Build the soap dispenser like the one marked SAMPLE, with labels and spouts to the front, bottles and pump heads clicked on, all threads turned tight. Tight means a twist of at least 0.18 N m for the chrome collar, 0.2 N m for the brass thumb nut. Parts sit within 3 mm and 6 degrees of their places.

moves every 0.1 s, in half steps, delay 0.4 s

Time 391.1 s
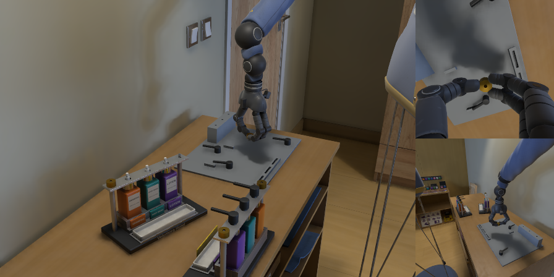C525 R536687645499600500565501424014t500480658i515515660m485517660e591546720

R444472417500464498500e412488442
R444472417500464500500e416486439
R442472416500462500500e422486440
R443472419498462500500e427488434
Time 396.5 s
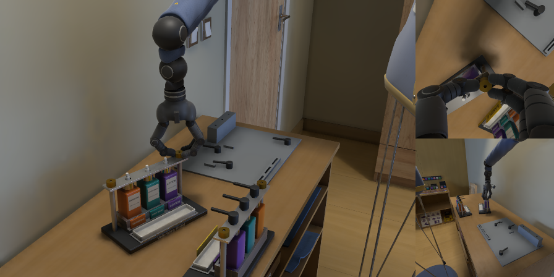C525 R480670574504600499600496501014t500479658i515515660m485517660e523540662

R503498496500594500500
R503498496500590500500
R503498496500590500500e509520509
R503498496500590500500
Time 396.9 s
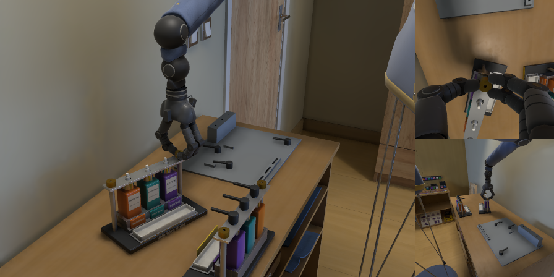C525 R480670574502600496574496433014t500479658i515515660m485516660e525546666

R503498496500578500500
R503498496500542500500
hold
R501498496500500500500
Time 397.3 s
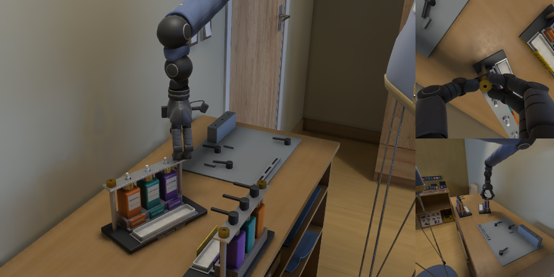C525 R481670574499600495514496401014t500479658i515515660m485516660e527550668

hold
R503498496502500500500t500503499i500497498m500497499e495490495
R502500498507496497500t500501500i500499500m500499500e483480479
R502500500509492495500t500499500i500501500m500501500
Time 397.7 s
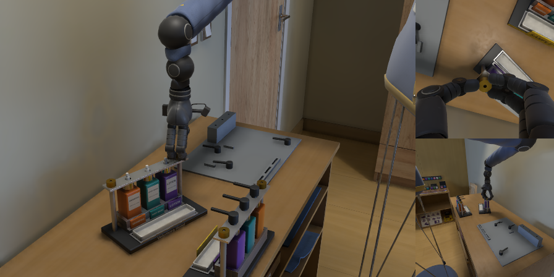C525 R481670574498600496486495401014t500479658i515515659m485516660e528553669

R502500500507488497500t500498500i500503500m500503500e485480480
R502500500502472500500t500497500i500504500m500504500
R502500500500442500500i500503500e495480495
R502498500500416500500
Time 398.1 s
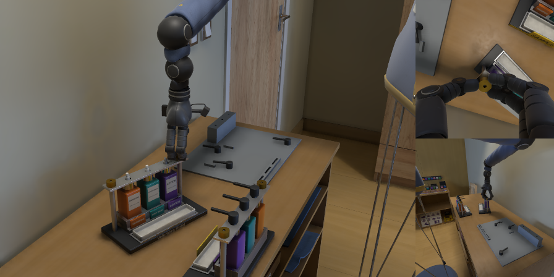C525 R481670574499600498488498401015t500478659i515515660m485516660e526551667

R500494498502408500500t500501500
R500496498502408500500t500501500e493478491
R501496496500406500500i500502500m500501500
R501498496500402500500
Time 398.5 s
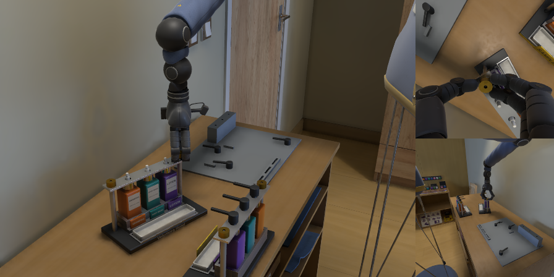C525 R480671574500600500521500402021t500476659i515519660m485520660e524546665

R500498498500408500500m500501500
R500496498500412502500
R503496496500412502500
R505498497500406500500t500501500
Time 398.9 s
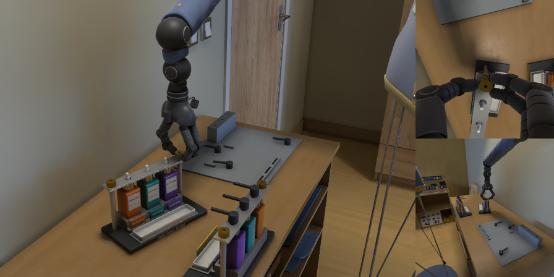C525 R480670574500600500581500441021t500476659i515520660m485520660e523541662

R503496496500418500500
R500496498502458500500
hold
R502498498500500500500
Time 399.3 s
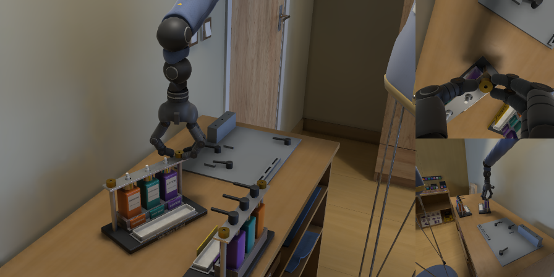C525 R480671574499600500600501506022t500476659i515521660m485521660e522538661

hold
Rt500505500i500495500m500495500
R502496498500502500500
R502496498500506500500t500501500m500495500
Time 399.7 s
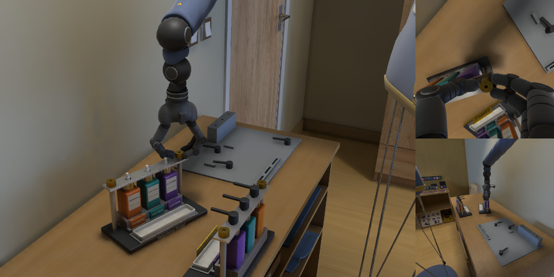C525 R480670574499600501594500534021t500477659i515521660m485521660e521535660

R502498498500510500500i500501500m500499499
R502498498500514502500t500502498i500499499m500498498
R502498498500520502500t500505498i500497499m500496498
R502498498500538500500t500506497i500496498m500495498
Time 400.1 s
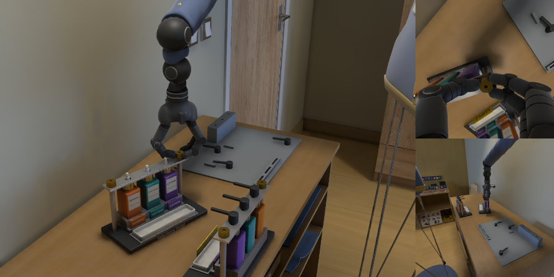C525 R480670574499600500594500533016t500480659i515518660m485518661e521535660

R502496498500566500500e502518502
R502496498500588500500t500506497i500496498m500495498
R504496499500594500500e505526507
R504496499500596500500
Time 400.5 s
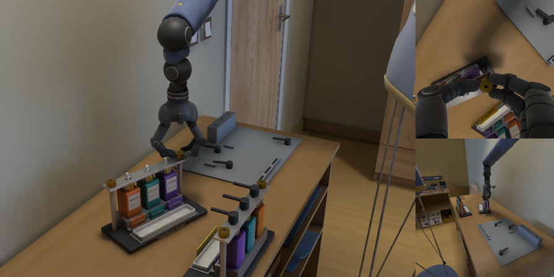C525 R480671574499600500598501519015t500480658i515517660m485518660e522537661

R504496499500594500500e505520507
R504496499500592500500
R505496497500594500500
R503496496500594500500
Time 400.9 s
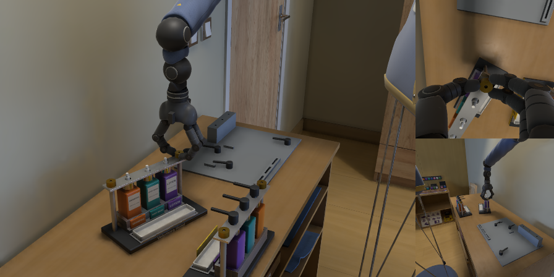C525 R480671574499600500589501455014t500480658i515517659m485517660e523541663

R503496496500592500500e504520503
R503496496500588500500
R503496496500558500500
hold
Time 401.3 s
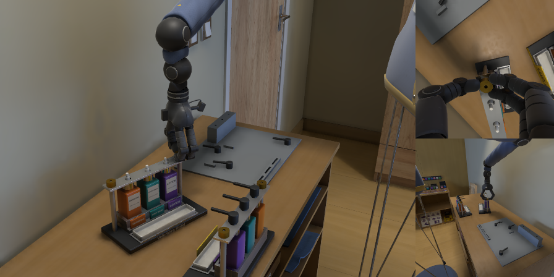C525 R480671574500600500537500407014t500480658i515517659m485517660e524546664

hold
R501496496500500500500
Rt500504498i500497499m500496498
R503496496500498500500t500502499i500499499m500498499
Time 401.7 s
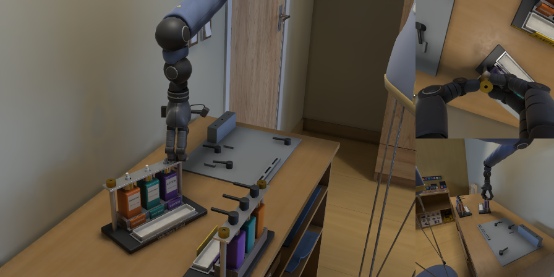C525 R481671574500600500486500401014t500480658i515517659m485517660e525550665

R503496496500494500500t500499500i500501500m500501500
R503496496502490500500t500498500i500502500m500502500
R501496496502482502500t500497500i500503500m500503500
R500496498500454502500i500503500
R502498500500424500500m500502500e496482497
R502498500500410500500
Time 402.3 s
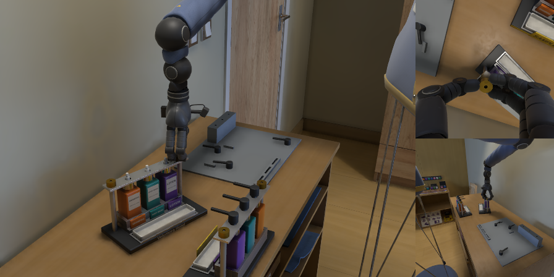C525 R481671574500600500488500401015t500480658i515517659m485517660e525550665

R500496498500408500500i500501500m500501500
R500496498502406500500m500501500e493482491
R502498498502406500500
R503498496500406500500e495480493
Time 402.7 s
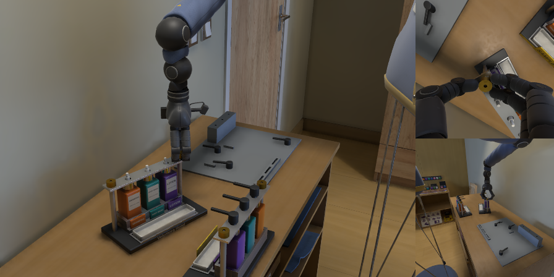C525 R480671574500600500523500403021t500477659i515520660m485520660e525547665

R501496496500404500500
R500496498500402500500e493478491
R503496496500404500500
R503496496500414500500
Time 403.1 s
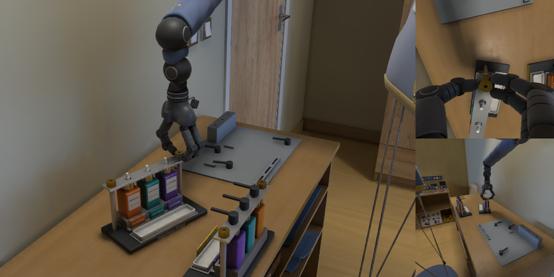C525 R480671574500600501581501441022t500476658i515521660m485521660e523543663

R500496498500448502500
R502498500500484502500e498494500
R502498498500498500500
hold
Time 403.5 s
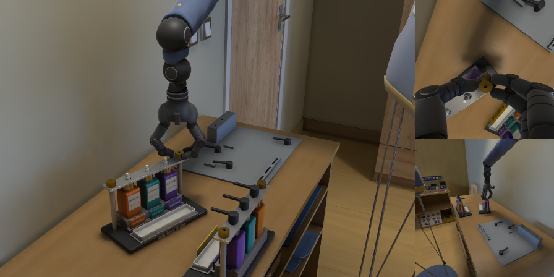C525 R480671574500600500599500511022t500476658i515521660m485521660e522538661

Rt500506500i500496501m500495500
R502496498500502500500
R502496498500506500500i500495500m500495500
R502496498500510500500t500500499i500499499m500499499
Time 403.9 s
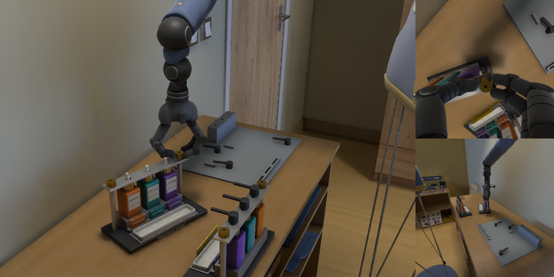C525 R480670574499600500594501534022t500476658i515521660m485521660e521535660

R504498501500514500500t500502498i500498498m500498498
R502498500500520500500t500504496i500496497m500496497
R502496498500532500500t500506497m500495498
R502496498502560500500m500495498
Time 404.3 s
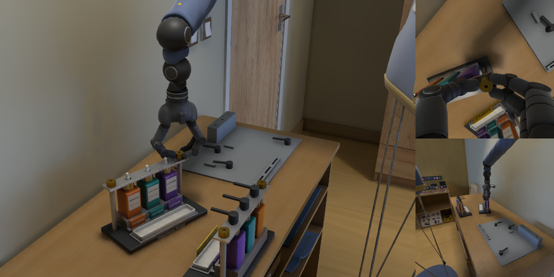C525 R480670574499600500595501532016t500480659i515518661m485519661e521535660

R502496498502584500500i500496499e503522505
R504496499500594502500t500505498
R504496499500594502500t500505498m500495498
R504496499500594500500e505522507
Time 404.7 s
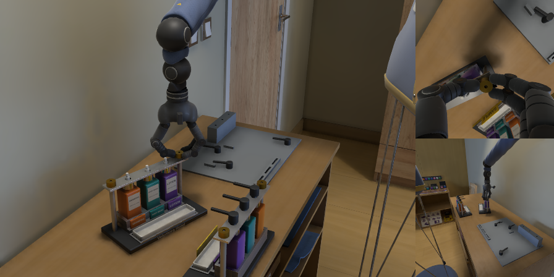C525 R480671574500600500599500516015t500480658i515517659m485518660e522537661

R504496499500594500500
R504496499500592500500
R505496497500592500500e507520509
R505496497500592500500
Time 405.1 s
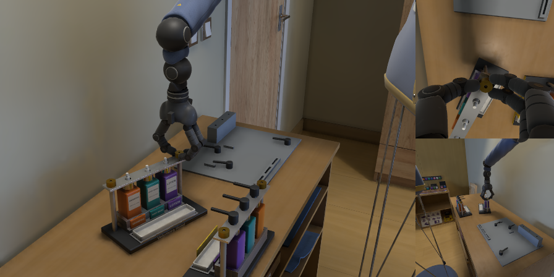C525 R480671574499600500587501450014t500480658i515517660m485517660e523542663

R505496497500592500500
R503496496500566500500
R503496496500526500500
hold
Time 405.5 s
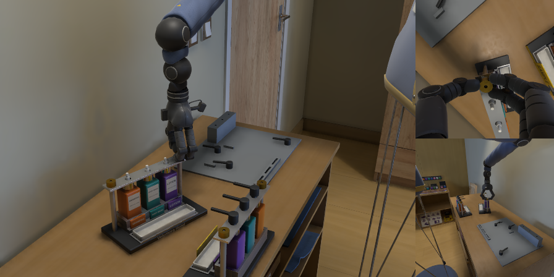C525 R480671574500600500533500405014t500480658i515517660m485517660e524546664

hold
R503496496500498502500t500504498m500497498
R502496498500494502500t500501500i500499500m500499500
R502496498502490500500t500499500i500501500m500501500
